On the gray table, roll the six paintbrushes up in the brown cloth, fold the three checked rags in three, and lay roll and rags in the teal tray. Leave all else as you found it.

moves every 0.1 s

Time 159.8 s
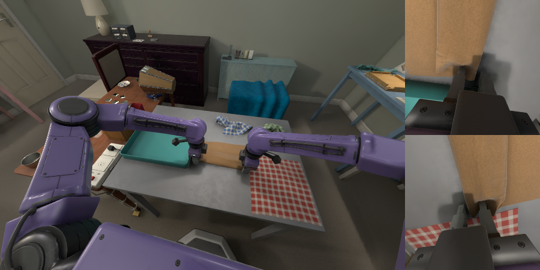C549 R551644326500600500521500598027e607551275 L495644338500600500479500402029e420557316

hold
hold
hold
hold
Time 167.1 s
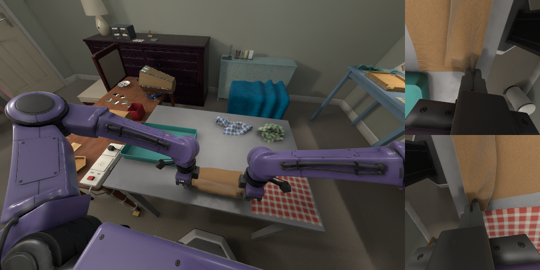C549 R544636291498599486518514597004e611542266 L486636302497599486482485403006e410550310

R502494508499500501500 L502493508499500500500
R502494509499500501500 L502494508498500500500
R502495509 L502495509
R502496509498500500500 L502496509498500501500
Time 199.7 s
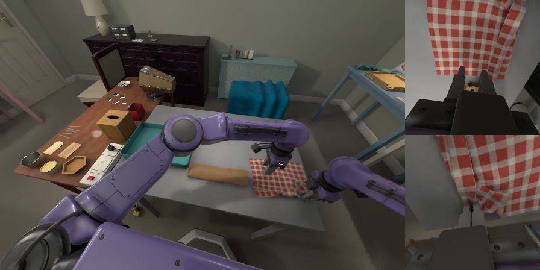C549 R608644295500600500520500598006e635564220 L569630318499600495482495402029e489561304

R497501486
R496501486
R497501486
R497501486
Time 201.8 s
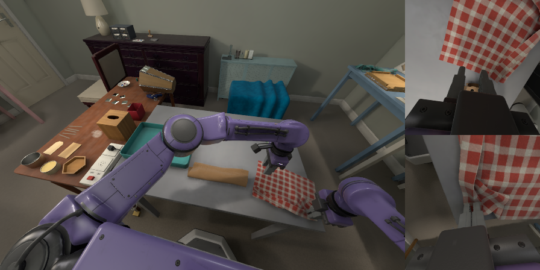C549 R604643278500600501520500598005e630589198 L569630318499600495482495402029e489561304

R502480516
R503484527500498500522
R504488535500498500500
R505490538500498500505
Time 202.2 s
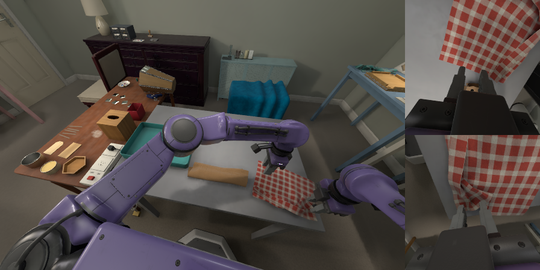C549 R605636286500600500518500598027e634579207 L569630318499600495482495402029e489561304

R505491539500498500500
R505492539500497500506
R505492539
R504492538501498500504
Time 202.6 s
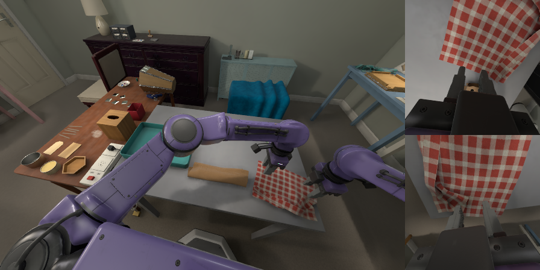C549 R607633299500600499515501599038e635560223 L569630318499600495482495402029e489561304

R504493535501498500500
R503494530501498500500
R502495523
R501497517500499500500
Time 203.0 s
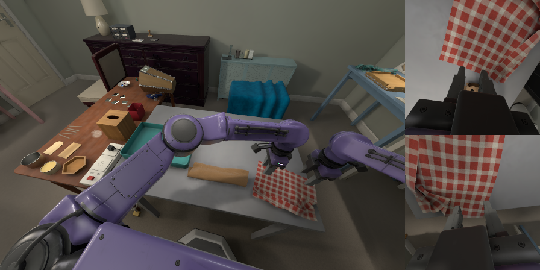C549 R608631310500600500513500599042e632553233 L569630318499600495482495402029e489561304

R501498510
hold
hold
hold
hold
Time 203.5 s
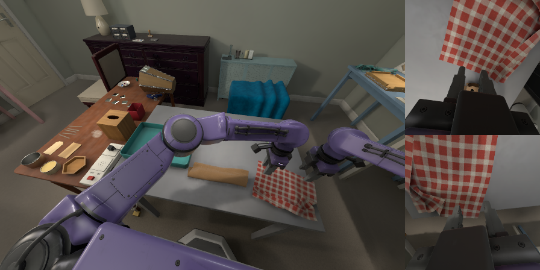C549 R608630313500600500512500599042e631551236 L569630318499600495482495402029e489561304

hold
R499500500 L499500500
R499500499 L498500499 B501500498
R498500498500499500500 L497500498 B503500496
R497500496 L497500496500499500500 B505500494
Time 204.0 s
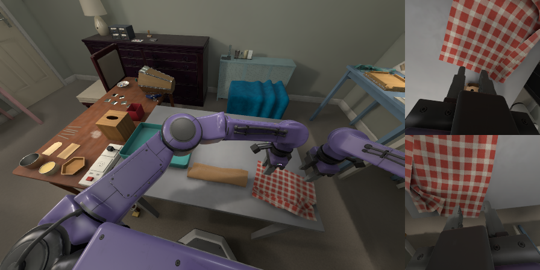C549 R608630313500600500512500599042e631551236 L569630318499600495482495402029e488561305

R496500496 L496500495 B507500493
R494500495500499500500 L494500493 B509500491
R492500495500498500500 L492500492500499500500 B510500489
R490500494 L490500492500498500500 B511500488
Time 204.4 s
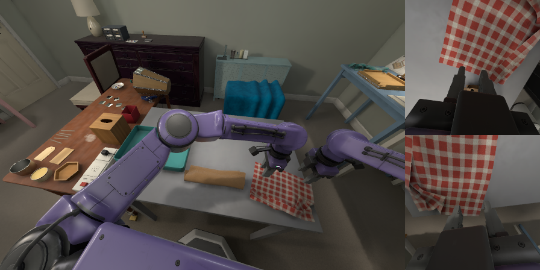C549 R605630311500600500510500599042e631552235 L567630315499600496483495402029e486559305

R489500494500498500500 L489500491499497500500 B512500487
R487500494500498500500 L487500490499497500500 B513500485
R486500494500497500500 L486500490499497500500 B514500484
R485500494500496500500 L485499490500497500500 B515500484
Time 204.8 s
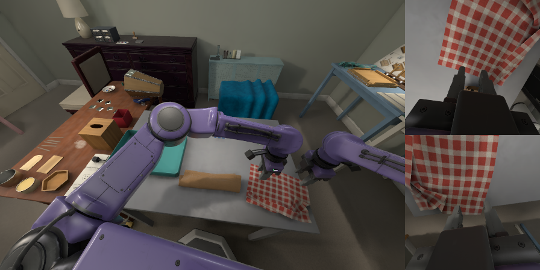C549 R601630308500600500507500600042e631551234 L562630312499600495487495401029e481555307

R484499494500496500500 L483500489500497500500 B516500483
R483499494500496500500 L482500489500496501500e485491506 B516500482
R482500494500496500500 L482500488500496501500e485492506 B517500481
R482500494500496501500e500501502 L482499488500496500500 B517500482
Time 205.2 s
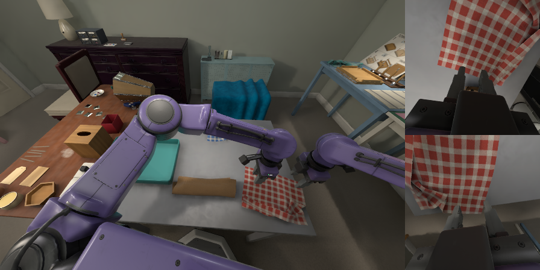C549 R595630306500600500502500600042e631550235 L556630308499600495491495400029e476552309

R482500494500496501500 L482499489500496500500 B517500482
R482500494500496500500 L482500489499496500500 B516500482
R482500494500496500500 L482500488499496500500 B516500482
R482500495500496500500 L482500488500496500500 B516500483
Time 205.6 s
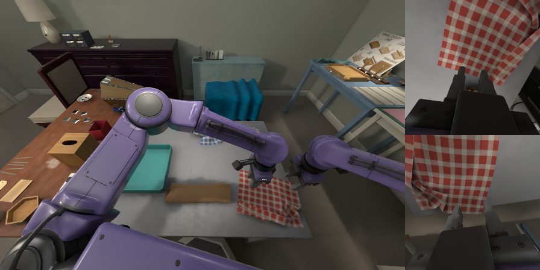C549 R589631304500600500498500600042e630550236 L550630304500600495496495400029e471548311

R483500495500496500500 L482500490500496500500 B515500484
R484500496500496500500 L483500491500496501500 B514500485
R484500496500496500500 L484500491500496501500 B513500486
R485499496500496500500 L486500491500496501500 B511500487
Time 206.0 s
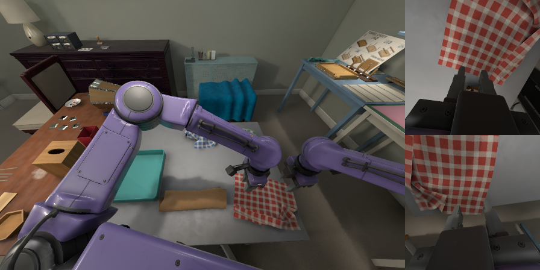C549 R583631303500600500493500600042e629548238 L544630301500600495501495400029e467545311

R486500497500496500500 L487500492500497500500 B510500488
R488499498 L488499493499497500500e490497502 B509500490
R489500499500497500500 L489499495499497500500e490499503 B508500492
R490500500 L491500497500497500500 B506500494
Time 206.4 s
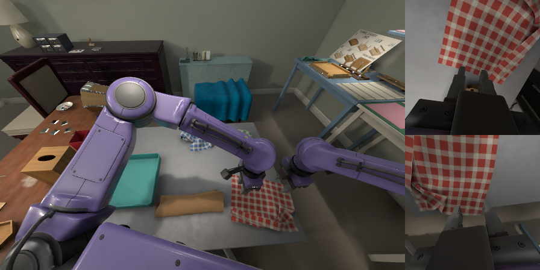C549 R579630302500600500489500599042e628547240 L540630298500600495505495400029e463543312

R492500500500498501500 L492500498500498500500 B504500496
R494500501500498501500 L494500499
R495499502 L495499499500499500500
R496499502500499500500 L497500500500499500500
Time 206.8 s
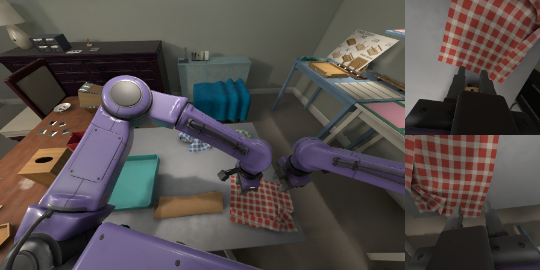C549 R577631303500600500487500599042e627546242 L538630298500600495507495400029e462542313

R497499502 L497500501
hold
R500500501
hold
hold
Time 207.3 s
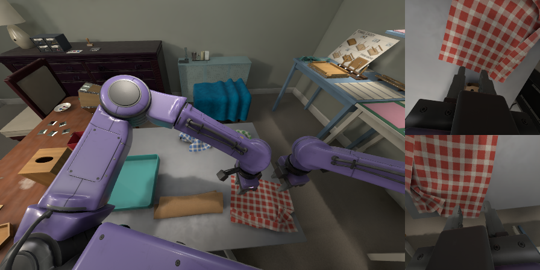C549 R576630303500600500486500599042e627545243 L537630298500600495507495400029e461542313

R501501500500502500500 L501501502500502500500
R502502499500504500500 L502502505501503500504
R504504499500507500500 L503504509501506500500
R506505498500510500500 L504505512502508500505
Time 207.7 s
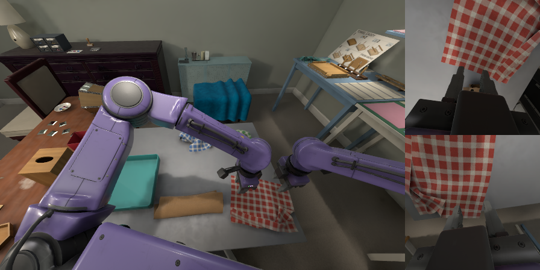C549 R577631303500600500492500600042e627546243 L538631300500600496503496400038e462543313

R508506498500513500500 L505507515502511500500
R509507498500515500500 L507508518503512500503
R508507498500515500500 L507508518503512500500
R507507498500514499500 L506507516502510499500
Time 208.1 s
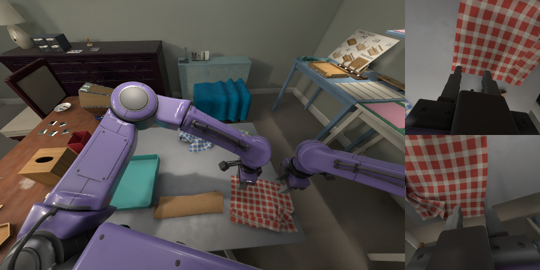C549 R580634302500600500509500600042e628546241 L540634306499600499489499401041e463546314

R506505498500511499500 L504505512501508499500
R504504498500508500500 L503504509501506499500e500508503
R502502499500504500500 Le500506502
L501501502501502500500
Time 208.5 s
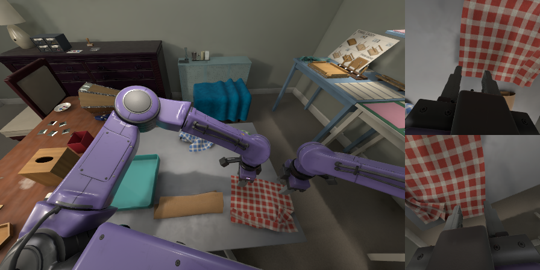C549 R581635302500600500518500598042e628546240 L542635309500600499482499402041e464549315

hold
hold
hold
R500502500 L500502500
R500504500 L500504500
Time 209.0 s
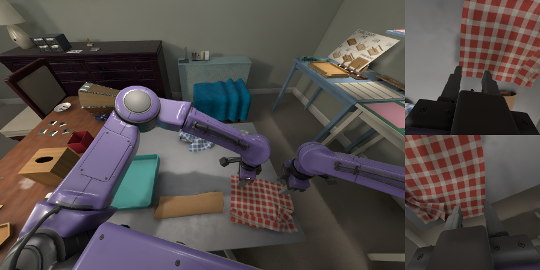C549 R582635302500600500518500598042e628546241 L542635309500600500481500402041e464549315

R500508499 L500507500
R500510499 L500510500
R500512499 L500511500
R500512499 L500512499
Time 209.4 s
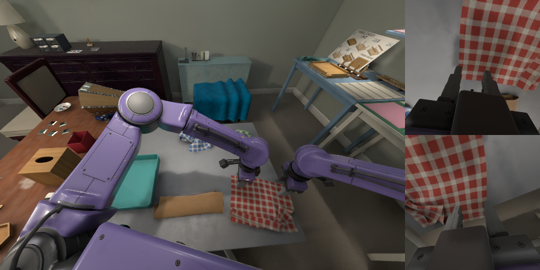C549 R582639301500600500518500598042e628547242 L542639309500600500481500402041e465550315

R500510500 L500510500
R500508500e502506502 L500508500
R500507500 L500507500
R500507500 L500507500
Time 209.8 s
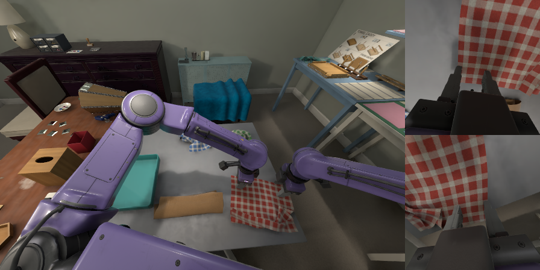C549 R582642301500600500518500598042e628549243 L542642309500600500481500402041e465552315

R500507499 L500507500
R500506500 L500506500e500507502
R500505500 L499505500
L500503500
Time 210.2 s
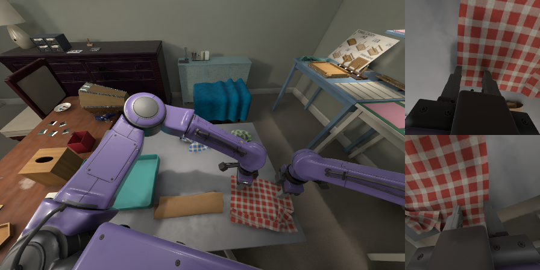C549 R582644301500600500518500598042e628549244 L542644309500600500481500402041e466554316

L500502500
hold
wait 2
R500501500
R500502500 L500501500
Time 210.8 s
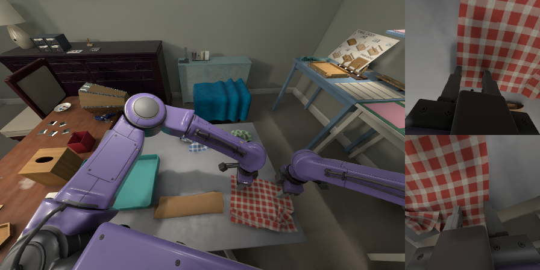C549 R582644301500600500518500598042e628550244 L542645309500600500481500402041e466554316

R500503500 L500503500
R500503500 L500504500
R500504500500500500494 L500504500500499500496
L500505500
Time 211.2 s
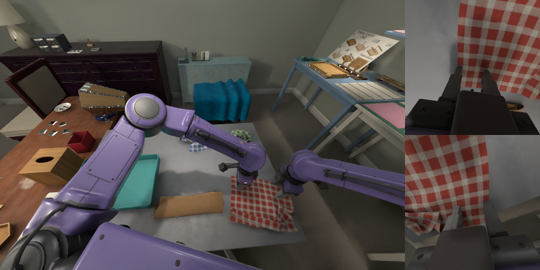C549 R582645302500600501518499598042e628550245 L542645310500600500482500402037e466555316

R500503500499500500494 L500504500
hold
L500503500
hold
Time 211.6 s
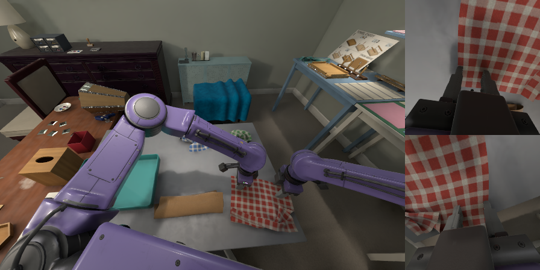C549 R582645302500600500518500598037e628550245 L542645310500600500482500402037e466554316

hold
hold
R500503499500500500495 L499503500500500500495
hold
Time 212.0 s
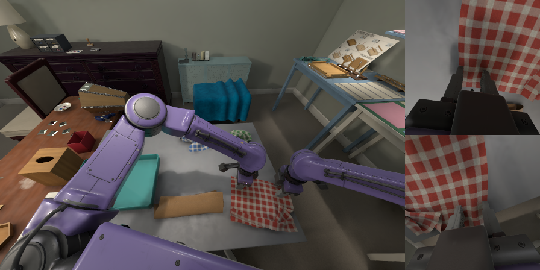C549 R582645302500600500518500598037e628550245 L542645310500600500482500402035e466554316

hold
hold
R500503500499500500495 L500503501499500500495
hold
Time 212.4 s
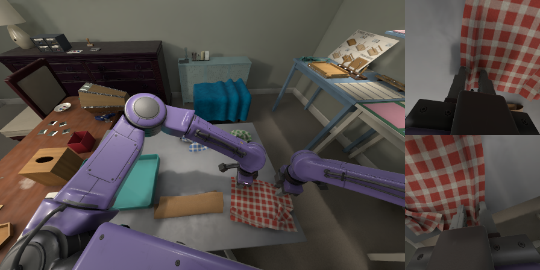C549 R582645302500600501519499598027e628550245 L542645309500600500482500402027e466554316

hold
hold
R501503500500500500496 L500503500500500500495
hold
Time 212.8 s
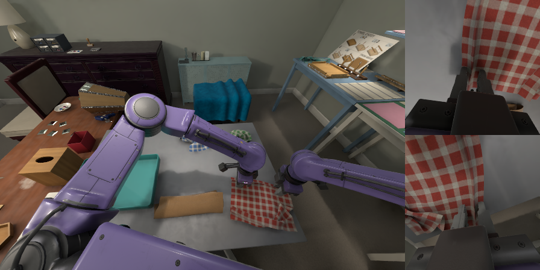C549 R582645302500600501519499598023e628550245 L542645310500600500482500402022e466554316

hold
hold
R501503500499500500495 L500503500500500501496
hold
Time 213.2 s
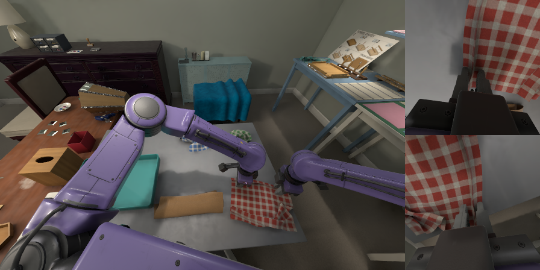C549 R582645302500600501519499598018e628550245 L542645309500600500482500402018e466554316

hold
hold
R500503499500500500495 L500503500499500500495
hold
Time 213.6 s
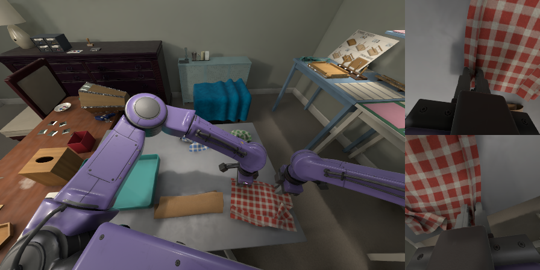C549 R582645302500600501519499598014e628550245 L542645309500600500482500402014e466554316

hold
hold
R501503500499499500496 L499503500500500500496
hold
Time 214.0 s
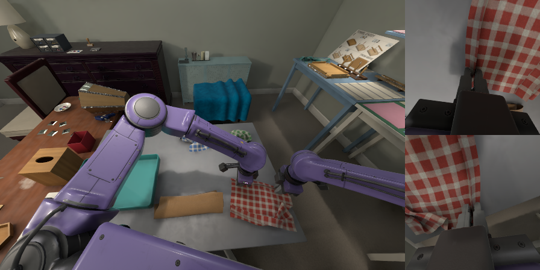C549 R582645302500600501519499598009e628550244 L542645309500600500482500402009e466554316

hold
hold
R501503499500500500497 L500504500500500500497
hold
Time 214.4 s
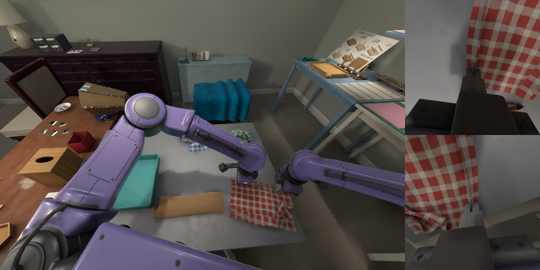C549 R582645302500600501518499598003e628550244 L542645309500600501482501402003e466554316

R500503499499500500505 L500503500500500500504
hold
R501504500499500500495 L500503500499500500495
hold
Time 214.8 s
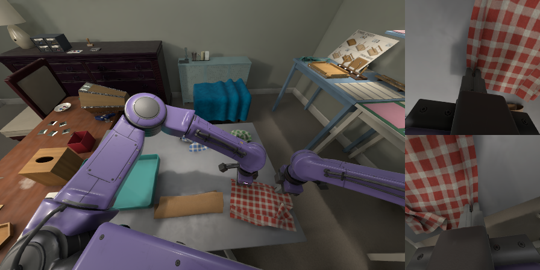C549 R582645302500600500518500598003e628550245 L542645309500600501482501402003e466554316

R501503500
hold
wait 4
R500500499 L499500499
R500496498 L499496497
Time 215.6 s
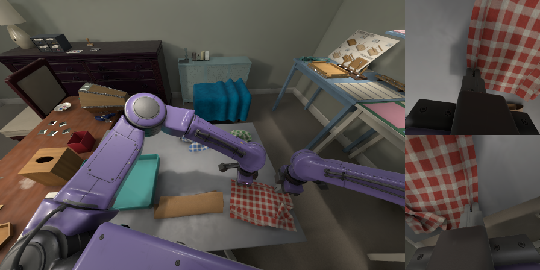C549 R582645301500600500518500598003e628549244 L542645309500600500482500402002e466554316

R499490496500499500500 L498490495500499500500
R499484495500498500500 L498484492500498500500
R498478493500497500500 L497478489500497501500
R498475492500497500500 L496475488500497501500
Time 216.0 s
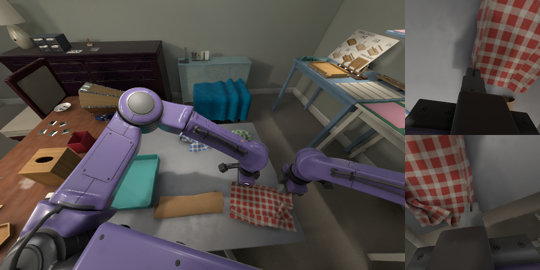C549 R581639299500600500516500599003e629548241 L541639306500600500484500401002e465550315

R497472492500497500500 L496473488500497501500e494483496
R497472492500497500500 L496472488500497500500
R497471493499497500500e502496485 L496471487500497500500
R497471493499497500500 L496471488499497500500
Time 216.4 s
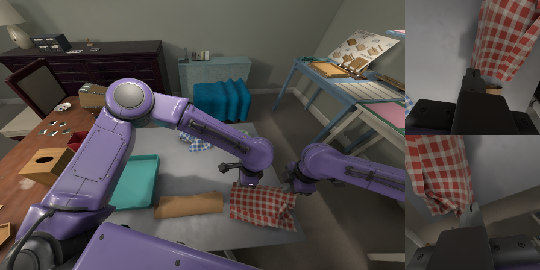C549 R580629297500600500513500599003e629546235 L540629302500600500488500401002e463544313

R498471494499496500500 L496471488499497501500
R498471494500496500500 L496471489500496501500
R497471495500496500500 L496471490500496500500
R497471495500497500500 L496470491500496500500e493484493
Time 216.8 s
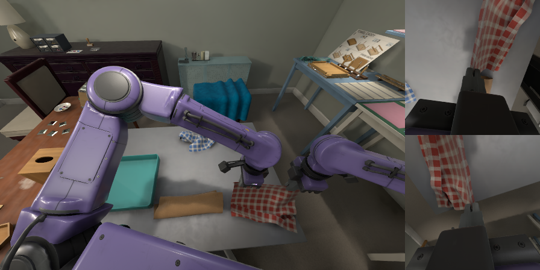C549 R579618295500600500508500600003e629544230 L538618298500600500492500400002e460537310

R497471495500497499500 L496470491
R497470495499497499500e499494492 L497470491500497501500
R497470496499497500500e500498494 L497471491500497501500
R498470496499497500500e501502495 L497470492500496500500
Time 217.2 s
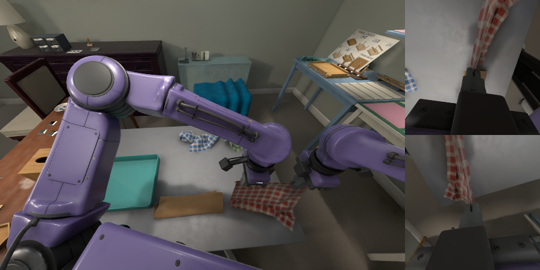C549 R578608293500600500505500600003e629542227 L537608295499600500496500400002e458531307

R498470497500497500500e501503497 L497470493500497500500
R497469498500497500500e501502498 L497469494500497500500
R497469499500497500500e499497499 L497469495
R498469499500497500500e498496500 L498469495500497500500
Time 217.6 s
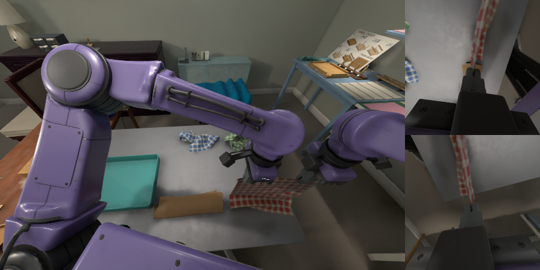C549 R577598292500600500501500600003e629543226 L536598293500600500499500400002e455526304

R498469499e498496501 L498469496
R499470500500498500500e497494501 L498470496499497500500
R499473500500498500500e497495502 L498472497
R499477500500498500500e498497503 L498477498500498501500
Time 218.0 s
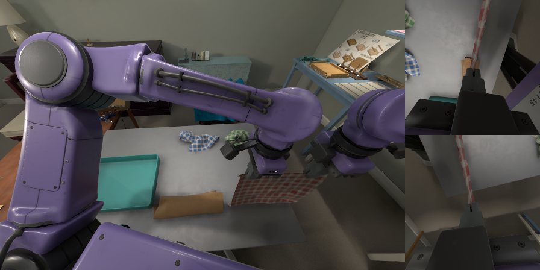C549 R577587292500600500498500600002e628541226 L536587292500600499502499400002e453522301

R499482500e499499503 L498482498
R499487500 L499487498
R500493500500499500500 L500492499
hold
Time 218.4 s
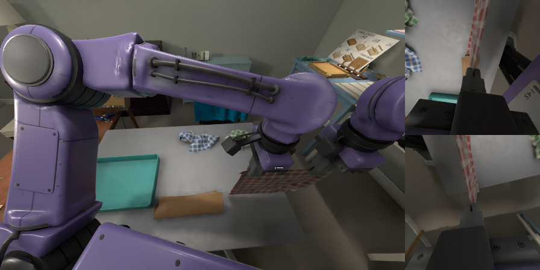C549 R577582292500600500497500600002e628540227 L535582291499600500503500400002e452520299

R500499500
hold
hold
hold
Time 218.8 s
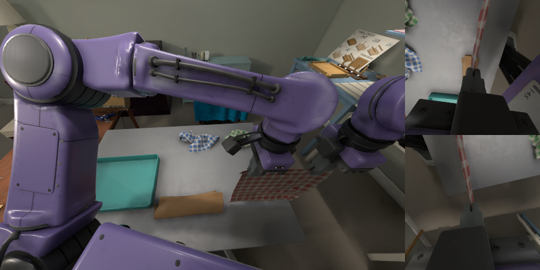C549 R577582292500600500497500600002e628540227 L536582291499600500503500400002e453520298

hold
hold
hold
hold
